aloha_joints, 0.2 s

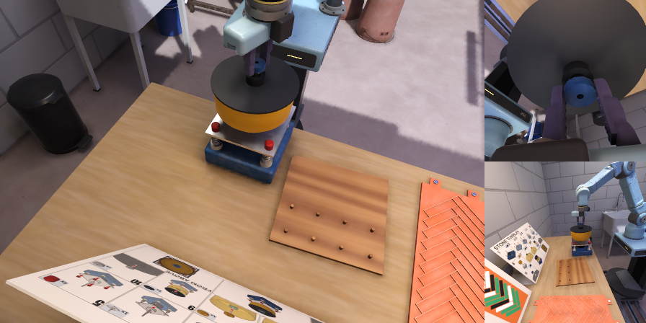R joints -6 26 14 92 -27 73 -66, 556 141 248, 0 0 -100, 93 -38 0, 29. Torso joints 541. Base. Camera 1016 275 605, -55 -19 -82, -37 93 3
[-0.109, 0.462, 0.238, 1.613, -0.475, 1.272, -1.155, 0.40, 0.541, 0.000, 0.000, 0.000]

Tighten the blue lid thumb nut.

[-0.109, 0.462, 0.238, 1.613, -0.474, 1.272, -1.152, 0.00, 0.541, 0.000, 0.000, 0.000]
